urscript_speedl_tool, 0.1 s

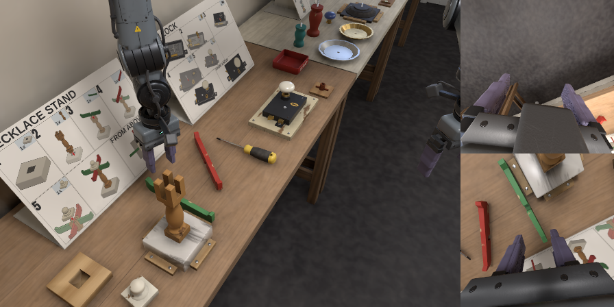R -172 678 658, -3 100 -6, -76 -6 -64, 46. L 450 586 563, 0 100 0, -95 0 -33, 94. Base. Camera 1580, 0 70 71, 100 0 0

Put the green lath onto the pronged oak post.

speedl(in_tool([-0.011, -0.003, 0.186, 0.21, 0.03, -0.80]), a=5) # right
rq_move(131) # right
speedl(in_tool([0.000, 0.000, 0.000, 0.00, 0.00, 0.00]), a=5) # left
rq_move(0) # left
set_base([0.000, 0.000, 0.00])
